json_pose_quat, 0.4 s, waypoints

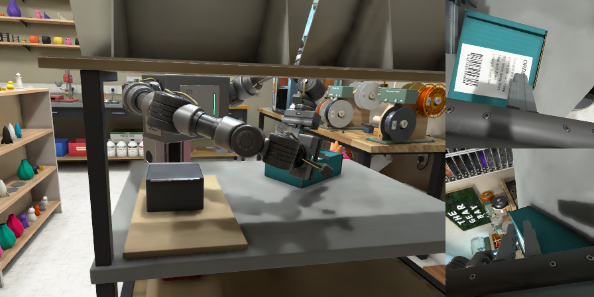R 724 -47 75, 4 96 -27, -1 -27 -96, 13. L 599 -11 85, 1 -42 -91, -100 5 -4, 0. Base. Camera 1087 -805 289, -69 69 -23, 70 72 3
{"right": {"position": [0.724, -0.047, 0.075], "rotation": [0.604, -0.796, 0.017, -0.012], "gripper": 0.013}, "left": {"position": [0.599, -0.011, 0.085], "rotation": [0.144, 0.671, -0.709, 0.162], "gripper": 0.000}, "base": [0.000, 0.000, 0.000]}

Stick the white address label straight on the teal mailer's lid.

{"right": {"position": [0.721, -0.048, 0.071], "rotation": [0.602, -0.798, 0.018, -0.013]}, "left": {"position": [0.635, -0.020, 0.085]}}
